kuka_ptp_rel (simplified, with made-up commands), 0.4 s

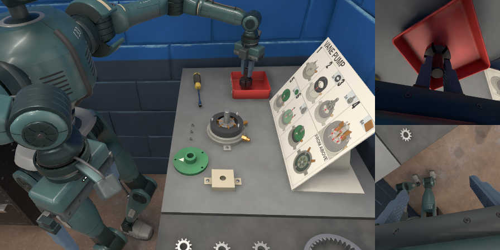R joints -26 128 31 116 -59 76 -139, 386 -287 245, 0 0 -100, 0 -100 0, 110. L joints 92 67 -103 67 96 -79 -113, 488 522 80, 1 -1 -100, 92 -40 1, 20. Torso joints 428. Base. Camera 639 -440 636, -31 69 -66, 93 37 -6

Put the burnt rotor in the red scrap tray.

R: PTP_REL {A1 -0.03, A2 0.06, A3 0.04, A4 -0.02, A5 0.03, A6 0.00, A7 0.02}
L: PTP_REL {A1 -1.66, A2 -0.35, A3 -0.01, A4 -0.52, A5 0.12, A6 1.61, A7 -0.19}
L: GRIP(0.4)
